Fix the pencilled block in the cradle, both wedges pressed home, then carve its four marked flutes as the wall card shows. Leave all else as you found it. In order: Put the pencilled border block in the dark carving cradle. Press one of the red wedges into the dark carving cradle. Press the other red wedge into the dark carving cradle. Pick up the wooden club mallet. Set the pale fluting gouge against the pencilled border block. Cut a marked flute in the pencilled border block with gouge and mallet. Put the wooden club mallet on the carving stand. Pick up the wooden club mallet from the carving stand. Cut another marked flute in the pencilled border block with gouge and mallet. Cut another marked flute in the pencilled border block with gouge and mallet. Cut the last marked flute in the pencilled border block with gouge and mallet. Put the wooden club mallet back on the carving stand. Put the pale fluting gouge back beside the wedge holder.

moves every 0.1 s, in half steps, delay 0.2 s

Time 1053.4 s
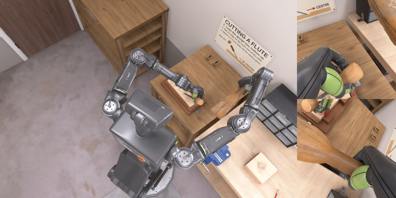C565 R635798398527591469446541574000t514547620i521543623m504545624r488547622l473547608e602755332 L572824397517589457415490447032t512480625i520433626m506433625r488436621l473438609e475751429

R520504533514516475500 L482470471508524498500
R522504533515516474500 L487484471508526498500t504461486m499510496r500505498e506484494
R522502536515514474500 L490494469511530499500
R523504535516516471500 L491502466511534499500
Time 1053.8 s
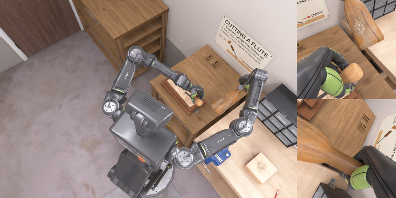C565 R641800405542587475463542583000t514547620i521543623m504545624r488547622l473547608e604756329 L569817393512590459410493458032t512480625i520433626m506433625r488436621l473438609e473746429

R519504531517516473500 L490504465511536499500
R514506526515514474500 L490504465512538498500
R506504515514514475500 L491504466512536498500
R495504503515514474500 L489504467512534498500
